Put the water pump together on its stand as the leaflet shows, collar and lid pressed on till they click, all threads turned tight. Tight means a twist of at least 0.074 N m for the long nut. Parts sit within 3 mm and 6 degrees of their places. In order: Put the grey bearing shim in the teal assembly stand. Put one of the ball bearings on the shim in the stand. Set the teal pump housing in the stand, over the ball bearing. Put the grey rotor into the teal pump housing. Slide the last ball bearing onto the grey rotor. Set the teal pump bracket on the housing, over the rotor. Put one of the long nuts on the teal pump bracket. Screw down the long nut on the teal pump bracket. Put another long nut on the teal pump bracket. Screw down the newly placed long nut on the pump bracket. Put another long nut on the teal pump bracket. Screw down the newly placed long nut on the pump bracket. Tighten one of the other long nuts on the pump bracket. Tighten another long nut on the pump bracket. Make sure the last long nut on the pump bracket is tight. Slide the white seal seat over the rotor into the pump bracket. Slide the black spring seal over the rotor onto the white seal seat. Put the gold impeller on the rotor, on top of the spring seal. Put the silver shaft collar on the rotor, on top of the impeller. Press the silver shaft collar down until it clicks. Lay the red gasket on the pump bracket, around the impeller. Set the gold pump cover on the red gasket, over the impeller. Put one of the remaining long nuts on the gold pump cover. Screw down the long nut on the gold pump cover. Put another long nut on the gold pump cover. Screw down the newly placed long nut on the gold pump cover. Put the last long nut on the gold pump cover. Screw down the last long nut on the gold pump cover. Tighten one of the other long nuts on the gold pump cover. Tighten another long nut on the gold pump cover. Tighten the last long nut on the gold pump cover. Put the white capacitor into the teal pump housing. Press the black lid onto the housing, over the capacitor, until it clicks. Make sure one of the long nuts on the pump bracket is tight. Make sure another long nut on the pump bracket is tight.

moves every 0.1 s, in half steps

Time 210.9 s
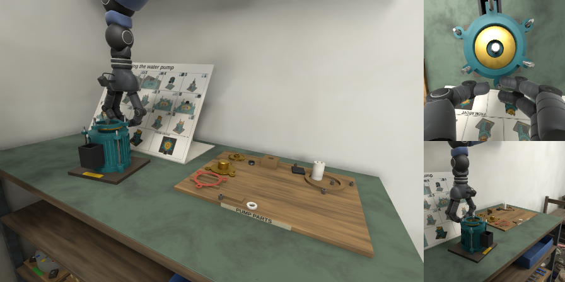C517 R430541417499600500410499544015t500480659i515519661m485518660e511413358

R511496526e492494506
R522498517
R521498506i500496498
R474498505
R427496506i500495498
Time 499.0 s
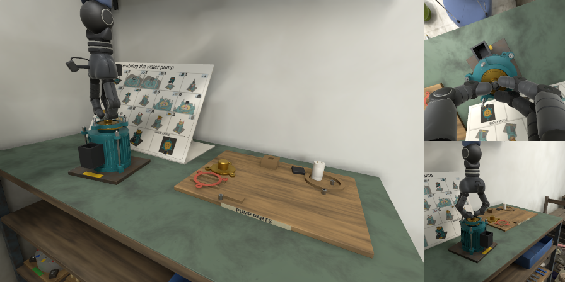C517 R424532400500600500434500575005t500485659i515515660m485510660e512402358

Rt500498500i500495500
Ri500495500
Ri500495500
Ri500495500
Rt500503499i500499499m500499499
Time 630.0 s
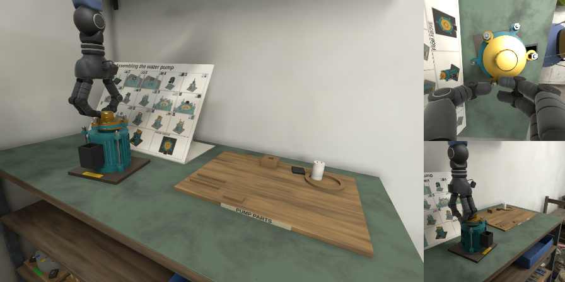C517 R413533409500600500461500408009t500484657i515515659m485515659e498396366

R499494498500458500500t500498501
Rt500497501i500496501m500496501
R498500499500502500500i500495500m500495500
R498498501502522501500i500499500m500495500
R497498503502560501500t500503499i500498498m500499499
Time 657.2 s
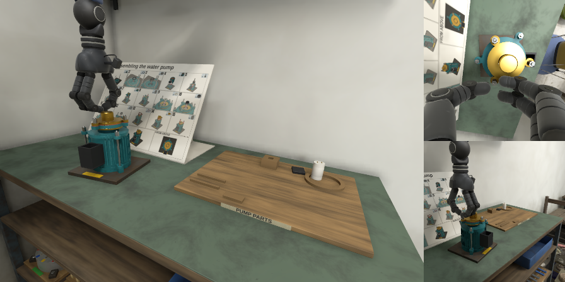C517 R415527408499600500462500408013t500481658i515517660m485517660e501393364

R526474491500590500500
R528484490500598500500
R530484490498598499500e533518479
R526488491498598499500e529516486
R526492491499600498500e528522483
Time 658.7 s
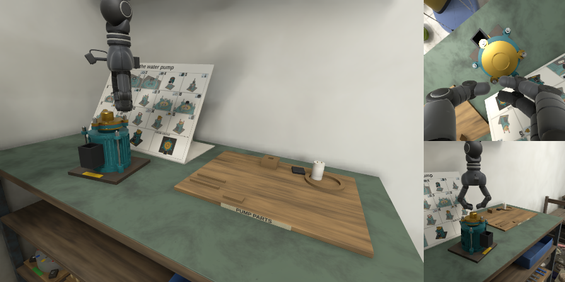C517 R436526403500600500458500591013t500481658i515517660m485517660e521405350

hold
R498502499500502500500e500498500
R504514499500510500500
R508524500500514500500
R506526500500510500500
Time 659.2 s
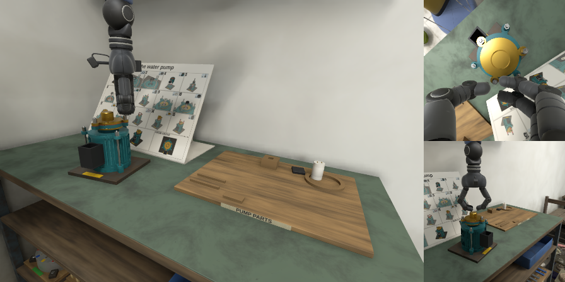C517 R437530403500600499463501593013t500481658i515517660m485517660e522406350

R500518500
R496510499
hold
hold
R499494498t500502500i500498500m500499500
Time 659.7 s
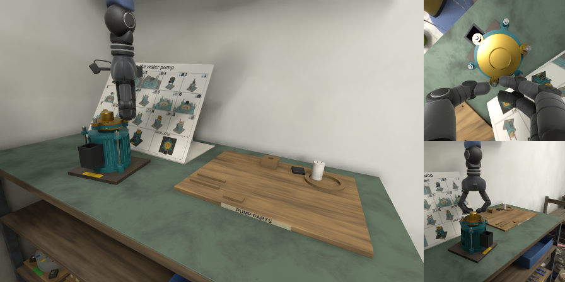C517 R437533403500600499465500594013t500481658i515517660m485517660e521408350

Rt500504499i500498499
R499496498t500510495i500493496m500493497
Rt500504501i500495500m500496501
Rt500502502m500496501
Rt500496502i500502501m500497501
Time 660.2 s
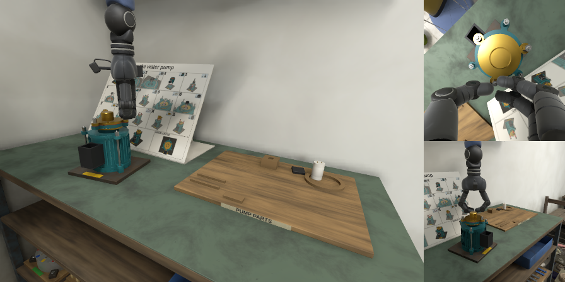C517 R437532403500600500465500594003t500487658i515513660m485512660e522408350

Rm500495500
Rt500501499i500498499m500499499
Rt500511495i500490496m500494496
Rt500518489i500484492m500489492
Rt500519487i500482489m500487491
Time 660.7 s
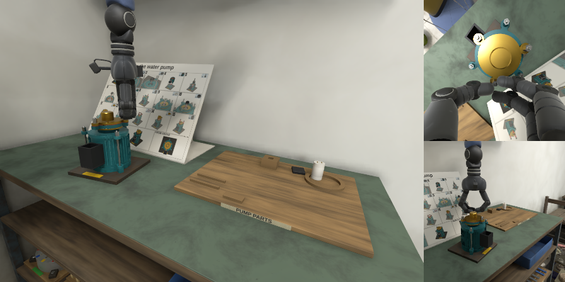C517 R437532403500600500465500594000t500488658i515514660m485504656e522408350

R497498497501504498500t500517488i500482490m500492496
R497498497501522498500t500515491i500483492m500496499
R497498497500542500500t500511493i500485493m500499500
R497498495500550500500t500510493i500486493e506514493
R497500495500552500500t500512492i500485492m500498499
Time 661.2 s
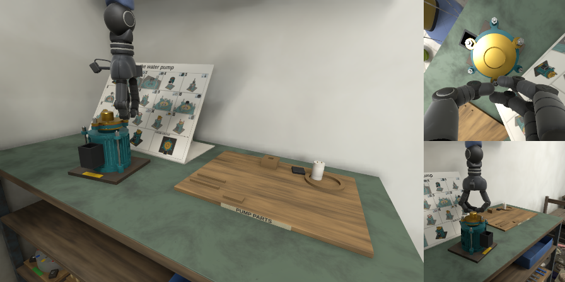C517 R437532402500600500490500599000t500489658i515514661m485502655e522410349

R497500495500552500500
R497498495500550500500e506512495
R497498497500530500500t500514490i500483491m500496498
Rt500512492i500486493
Rt500504498i500495498m500499500
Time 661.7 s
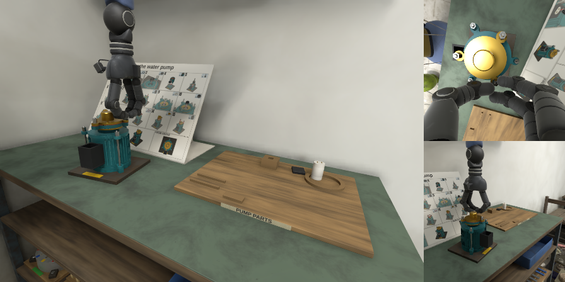C517 R437532402500600500522500598000t500489658i515514661m485501656e523412348

R498498499500498500500t500499500i500501500m500501500
R498498499500496500500t500498500i500502500m500503500
R498496499500490500500t500496500i500504500m500504500
R498494501501460498500t500496500i500504500m500504500
R497496503501428498500i500501500m500508502
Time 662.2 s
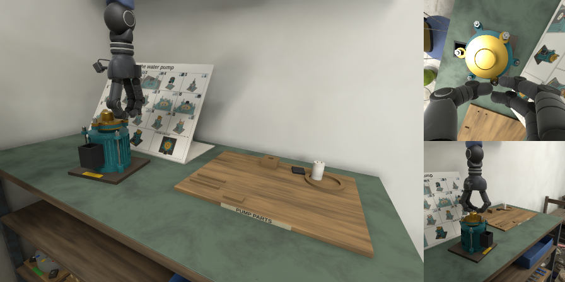C517 R437532402500600500508500600003t500485658i515517661m485505656e523411349

R496498505500412500500i500498499m500508503e494480507
R496496505500410500500m500507503
R496494505500410500500
R496498501500416500500m500503502e491482508
R496498501500448500500i500499500
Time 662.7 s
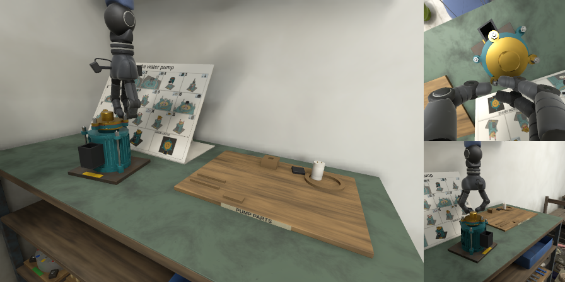C517 R437532404500600500432500573008t500484658i515516660m485514659e521405351

R496496499500482500500
hold
R498498499500500500500
hold
hold
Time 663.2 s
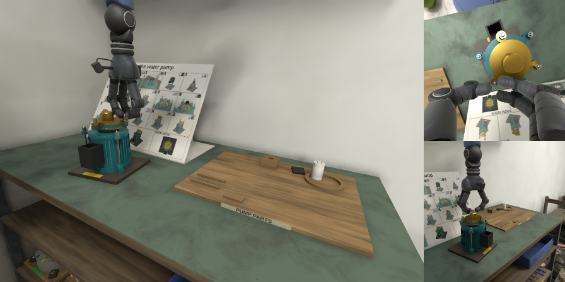C517 R437532404500600500426500567009t500484658i515515660m485515660e520404351

R497498497500502500500
R495500496500504500500t500504500i500496500m500496500
Rt500505500i500495500m500495500
Ri500495500m500495500
R498498499t500499500i500500499m500495500
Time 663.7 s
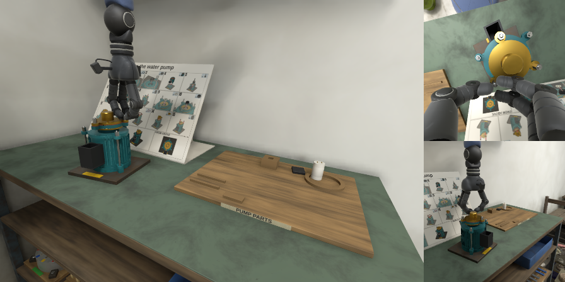C517 R437532404500600500427500569002t500487659i515513661m485510660e520405351

Rt500506496i500493496m500495497
Rt500514490i500487492m500490493
R499498498501504498500t500520486i500482489m500487490
R499498498501526498500t500518487i500483490m500491494
R499498498500550500500t500519487i500480489m500493497
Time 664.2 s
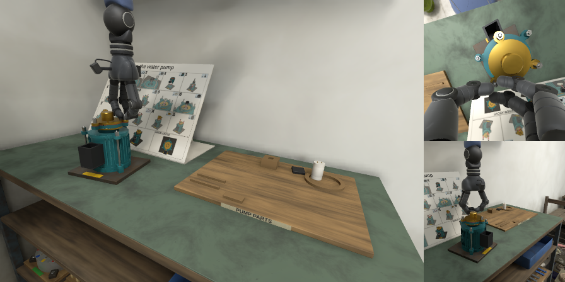C517 R437532403500600500433500574000t500488658i515514660m485501655e520405351

R499498496500562500500t500520486i500479488m500493496e509518492
R499498496500564500500m500492496
R499498496500564500500t500521485i500477487m500492495
R499498496501560498500e503514497
R499498498501538498500
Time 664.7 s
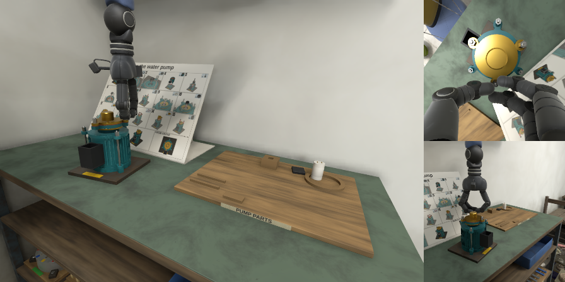C517 R437532402500600500484500599000t500489659i515514661m485500656e522410349

Rt500516489i500482491m500494496
R498500501500500500500t500506497i500494498m500498499
Rt500499500i500501500m500501500
R498498499500498500500t500498500i500502500m500502500
R498496499500494500500t500496500i500504500m500504500
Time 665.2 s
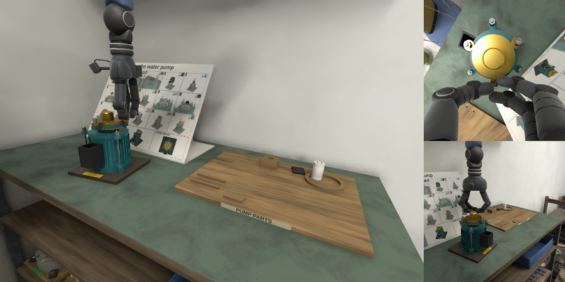C517 R437532402500600500488500599000t500487659i515514661m485501656e522410349

R498494501500480500500t500495500i500505500m500504500
R498496501500468500500t500497499i500503499m500510502
R498496499500478500500i500498499m500510503
R499496498500492500500m500508503
Rm500505502
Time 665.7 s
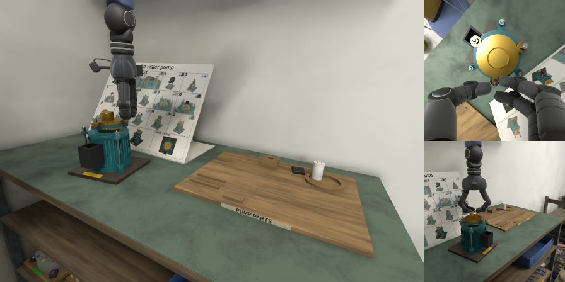C517 R437532403500600500472500596008t500483658i515516660m485512659e522409349

R496498499
hold
hold
R499500498501512498500
R499502498501522498500t500504501i500496500m500497501
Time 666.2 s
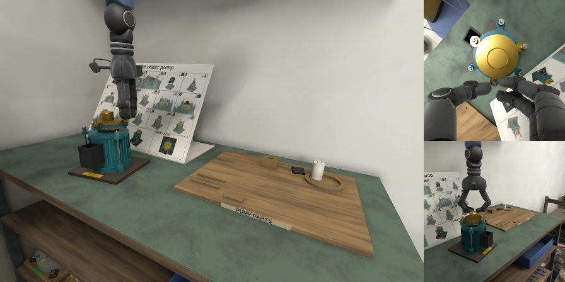C517 R437532403500600500475500597009t500483658i515515660m485515659e522409350

R499502498500516500500t500505501i500495500m500496501
Rt500505500i500495500m500495500
Rt500501500i500500499m500495500
Rt500503497i500496497m500497498
Rt500511493i500489494m500492495
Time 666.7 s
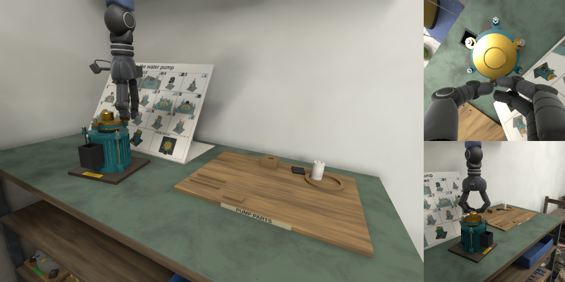C517 R437533403500600500482500598001t500487659i515513660m485509660e522410349

Rt500518487i500483490m500488491
Rt500520486i500481489m500488492
R496498499500504500500t500520485i500479488m500491495
R496498499500524500500t500520485e500500500
R497498497500544500500t500521485i500478488m500492496
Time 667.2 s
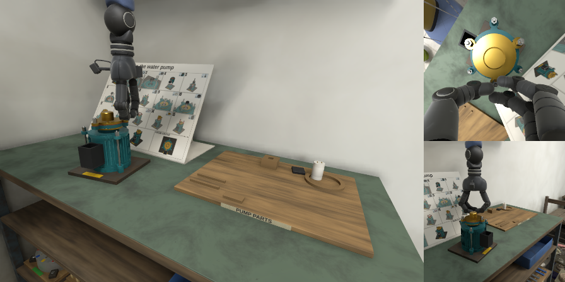C517 R437533402500600500489500599000t500488659i515514661m485500655e522410349

R497498497500554500500
R497498497500552500500
R497498497501532498500
Rt500516489i500483491m500495496
Rt500505496i500494497m500498498
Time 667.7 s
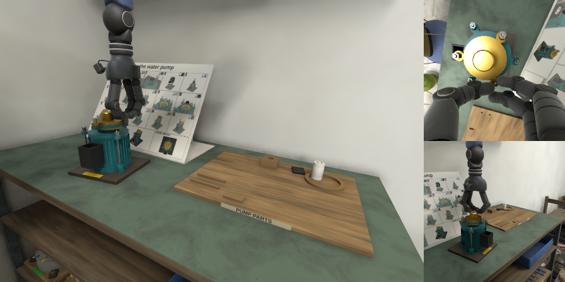C517 R437532402500600500522500598000t500489659i515514661m485500656e523412349

R496498501500500500500t500499500i500501500m500501500
R498498501500498500500t500498500i500502500m500502500
R498496501500490500500t500496500i500504500m500504500
R498494501500460500500t500496500i500505500m500504500e497490503
R497496503498428499500t500496499i500502499m500510502
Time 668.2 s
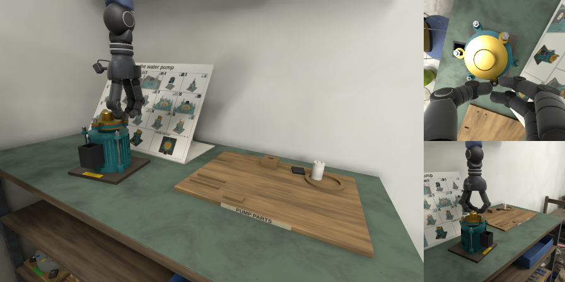C517 R437532402500600500508500600003t500485659i515517661m485504656e523411349

R497496503498412499500t500498499i500498499m500510503e494480507
R497498503500410500500m500508503
R494496505500410500500t500501500e494474507
R495498503500416500500
R496496501500446500500m500502501
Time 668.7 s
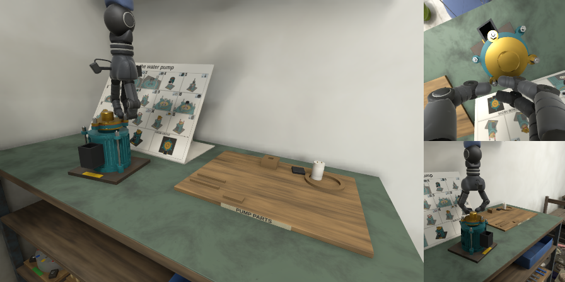C517 R437532404500600500432500573009t500483659i515515660m485514659e520405351

Rm500501501
hold
hold
hold
R496500499t500504500i500496500m500496500
Rt500505500i500495500m500495500
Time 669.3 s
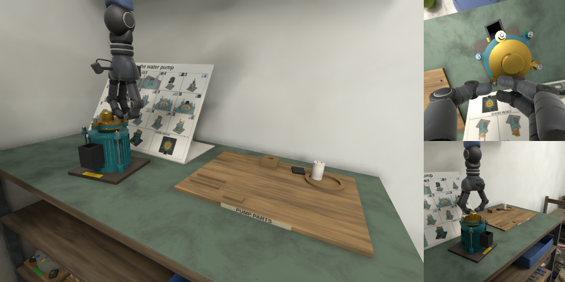C517 R437533404500600500426500568005t500486659i515513660m485513660e520405351

R499498498t500505500i500495500m500495500
R499498498t500499500i500500499m500495500
Rt500503497i500495497m500498498
Rt500511492i500489493m500493494
Rt500518487i500483490m500488491
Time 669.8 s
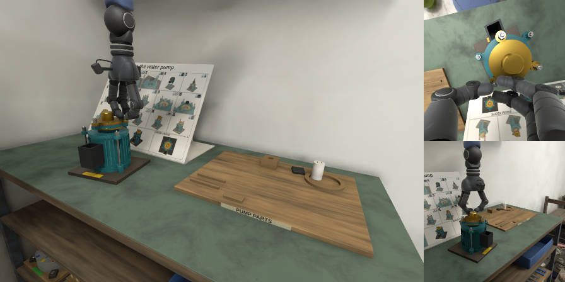C517 R437533404500600500426500568000t500487658i515513660m485505656e520405351

Rt500520486i500481489m500488493
R498496499500504500500t500520486i500479488
R499498498500526500500t500520486m500493497
R499498496501552498500t500520485i500477487m500492496e506510495
R499498496501564498500
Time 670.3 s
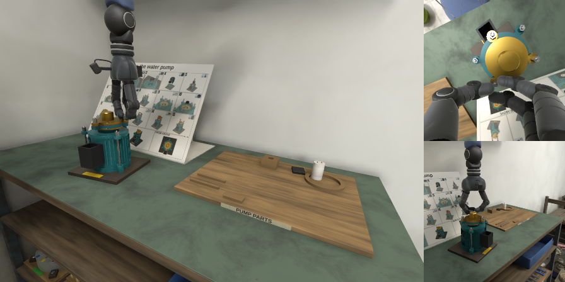C517 R437532403500600500445500584000t500488659i515514661m485500655e521406351

R499498496500566500500
R497498495500566500500
R497498495500562500500e504518495
R497498497500540500500t500521485i500476486m500492495
R494498498t500516489i500482490m500494496
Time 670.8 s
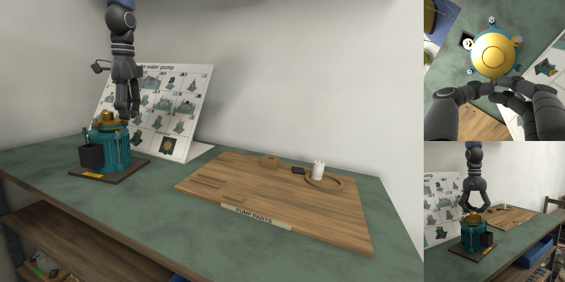C517 R438533402500600500490500599000t500489659i515513661m485500655e522410349

R494498498501500498500t500506497i500494497m500498499
Rt500499500i500501500m500501500
R494496498500496500500t500497500i500502500m500502500
R494494498500492500500t500496500i500504500m500504500
R496494499500480500500t500496500i500504500m500505500
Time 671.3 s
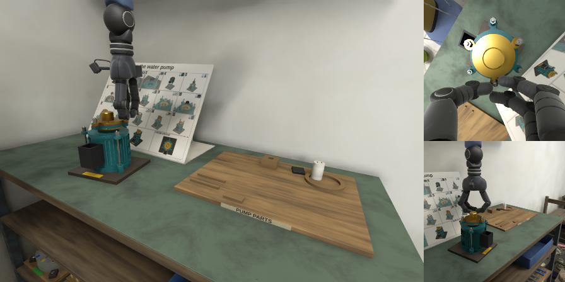C517 R437532403500600500485500599002t500485659i515517662m485503656e522410350

R498496501500468500500t500496499i500502499m500510502
R498498501500476500500t500498500i500498499m500510504
R498498499m500508503
Rt500501500i500498499m500505502
hold
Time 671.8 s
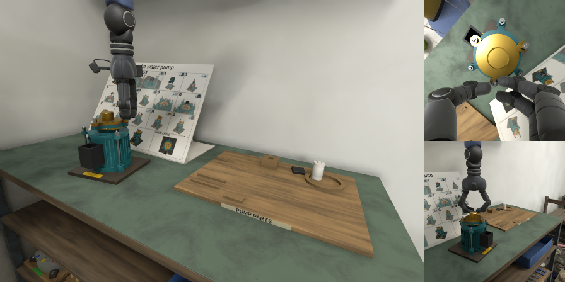C517 R437532403500600500472500596009t500483659i515516660m485514659e522409350

R496496499500494500500
R498496501500466500500m500501501e497488503
R498496501500440500500
R496498501500454500500
R496500499t500504500i500496500m500496500
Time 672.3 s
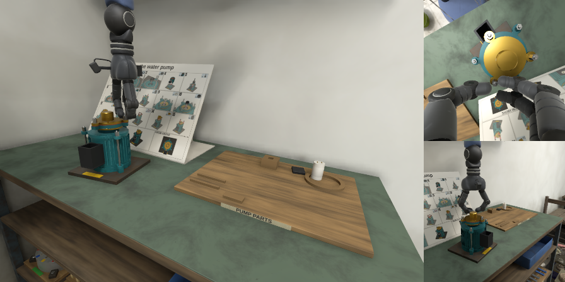C517 R437532404500600500443500582009t500484658i515515660m485515660e521406351

R499500498t500505500i500495500m500495500
Ri500495500m500495500
Rt500504500i500500499m500495500
Rt500502498i500496498m500498499
Rt500510493i500489494m500493495
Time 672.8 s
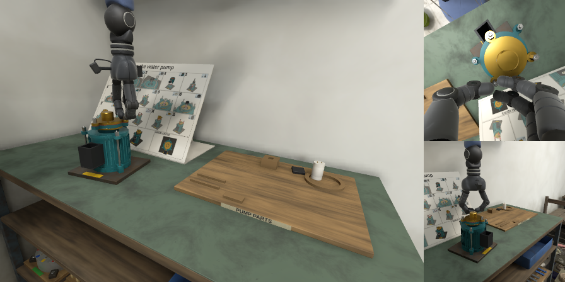C517 R437532403500600500444500583000t500488658i515514661m485508659e521406351

Rt500513490i500485492m500490493
Rt500510493i500488493m500495496
R498498499500502500500t500508495i500488495m500499500
R499498498500522500500
R499498496500544500500t500510494i500487494m500499500
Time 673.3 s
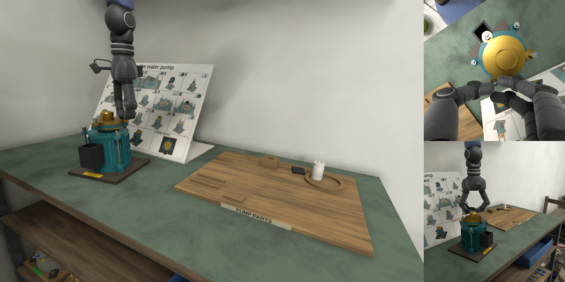C517 R437532403500600500453500588000t500489658i515514661m485503656e521407350

R497498495501554498500t500509494e503514497
R497498495501556498500
R495498494500556500500t500511493i500485492m500497499
R495498494500556500500t500513491i500484491m500496498e506516493
R495498494500556500500t500515490i500482490m500494497
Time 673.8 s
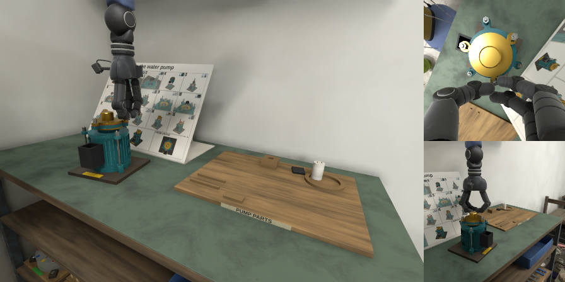C517 R438532402500600499504501600000t500490658i515513661m485502656e522411349

R493498494502552501500t500517488i500481489m500493496
R491498495502530501500t500517487i500480488m500492495
Rt500512491i500485491m500494496
Rt500503498i500494498m500498499
R490496497500498500500t500498501i500501500m500501500
R490494497500496500500t500496501i500502500m500502500
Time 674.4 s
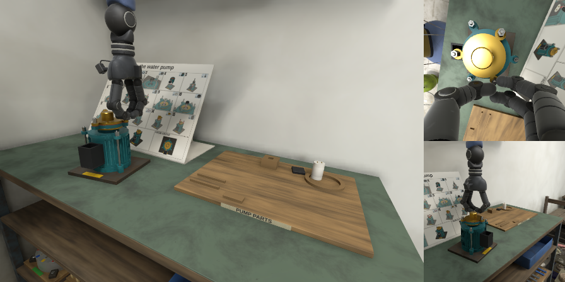C517 R438532402500600500523500597000t500491657i515513661m485503656e523413348

R492494500500488500500t500495500i500503500m500503500
R493496502500458500500t500495500i500503499m500505500e494486507
R494496505500426500500t500495500i500503499m500509502
R496496505500410500500t500497501i500502499m500508503
R499498504500408500500i500498500m500506503e494480507
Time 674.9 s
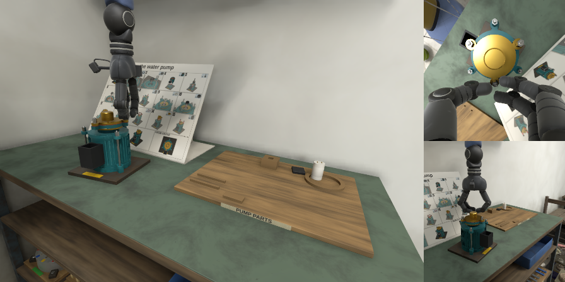C517 R437532403500600500475500597008t500484658i515518660m485511658e522409350

R498496506500410500500
R494496505500416500500m500502501
R496496501500448500500
R496498499500482500500m500501501
hold
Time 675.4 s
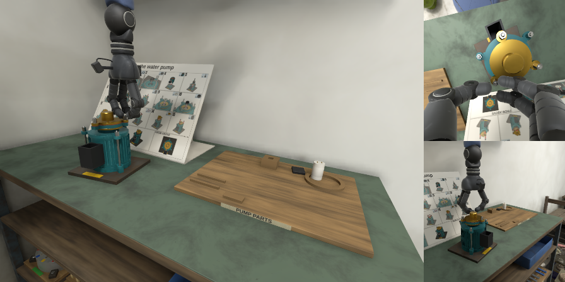C517 R437532404500600500426500568009t500484659i515516660m485514660e520405351

hold
R497498497500522500500e500502500
R497500497501538498500t500504500i500495500m500496500
R497500497501528498500t500505500m500495500
Ri500494500m500495500
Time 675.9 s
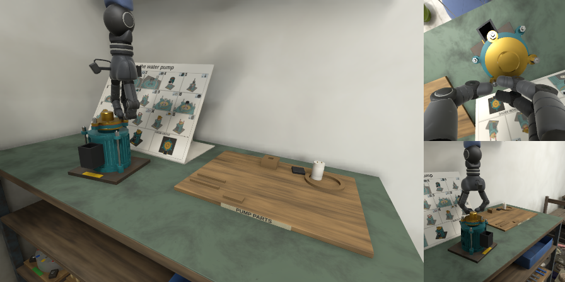C517 R437532404501600500440501580003t500487659i515513661m485512660e520406351

R499498498502502501500t500499500i500500499m500495500
Rt500506496i500493496m500495497
R498498499500500500500t500514490i500487492m500490493
R498498499500504500500t500516490i500485491m500490493
R499498498500526500500t500512492i500487493m500496497
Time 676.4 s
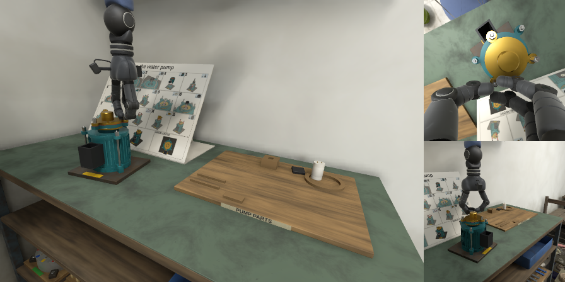C517 R437532403500600500441500581000t500488658i515513661m485502655e521406351

R499498498500550500500t500514491i500484492m500497499
R499498496500562500500t500516489i500482490m500495498e506518493
R497498495500560500500t500518487i500480488m500494496
R495498496500538500500t500519486i500478487m500493495
hold
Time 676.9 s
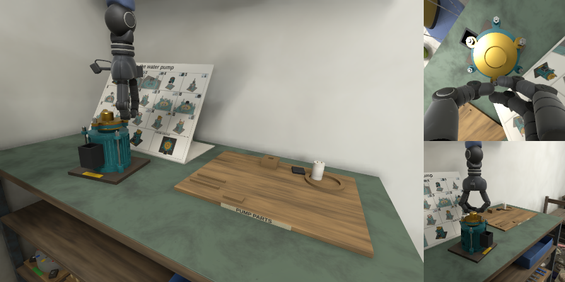C517 R438533403500600500483500599000t500489658i515514661m485501655e522410349

hold
hold
R494496500500498500500t500514490i500483490m500495496
Rt500505497i500494497m500498499
R494496498500498500500t500499500i500501500m500501500
R494496498500496500500t500498500i500502500m500502500
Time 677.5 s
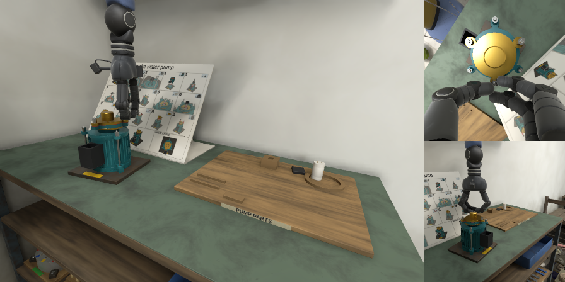C517 R438532403500600500483500599000t500488658i515514662m485501656e522410349

R494494500500488500500t500497500i500504500m500504500
R493494502500456500500t500496500i500504500m500505500e494486507
R495496503500424500500i500502500
R498496501500438500500t500498499m500502500
R498496499500474500500i500498500m500506502
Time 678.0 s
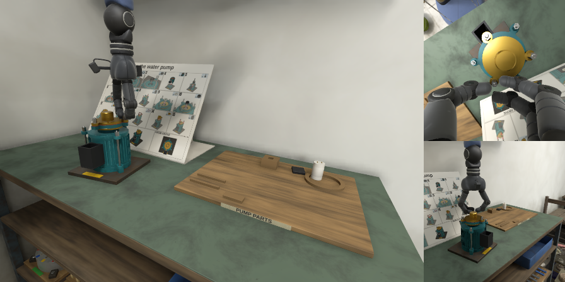C517 R437532403500600500445500584006t500483658i515518662m485506656e521407351

Rt500501500i500498499m500507503
Rt500500501i500498499
Rm500504503
R498500499500498500500i500499499
R499502498500496500500t500503500i500497499m500499501
